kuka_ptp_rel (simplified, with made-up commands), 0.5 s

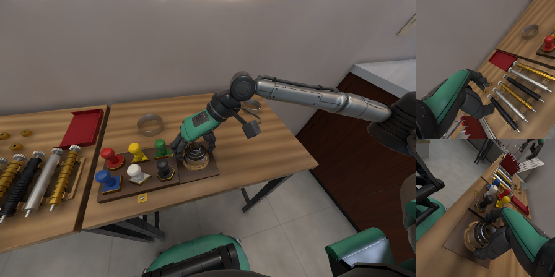R joints 90 58 -81 123 102 -59 -31, 399 -67 51, 1 0 -100, -1 100 0, 75, tips 15 2 124, 24 92 126, 6 92 125, -10 42 58, -22 41 52. L joints 97 106 -65 107 109 -74 -17, 416 474 203, 0 0 -100, -94 35 0, 42, tips 15 -18 124, 24 -76 125, 7 -75 125, -10 -41 66, -22 -39 59. Torso joints 179. Base. Camera 170 -23 398, 60 -21 -77, -26 -96 6

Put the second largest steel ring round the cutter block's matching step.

R: PTP_REL {A1 5.87, A2 2.23, A3 3.25, A4 -2.24, A5 7.81, A6 -5.71, A7 -1.64}
R: GRIP(91.8)
R: SET_thumb({thumb_x 0.0, thumb_y -7.9, thumb_z 0.0})
R: SET_index({index_x 0.1, index_y 8.3, index_z 0.0})
R: SET_middle({middle_x 0.1, middle_y 7.8, middle_z 0.0})
R: SET_ring({ring_x 0.1, ring_y -2.1, ring_z 4.8})
R: SET_little({little_x 0.3, little_y -0.6, little_z 4.5})
L: PTP_REL {A1 0.16, A2 -0.01, A3 0.33, A4 0.05, A5 0.02, A6 -0.32, A7 0.16}
L: GRIP(42.1)
SET_torso({t1 -1.5})
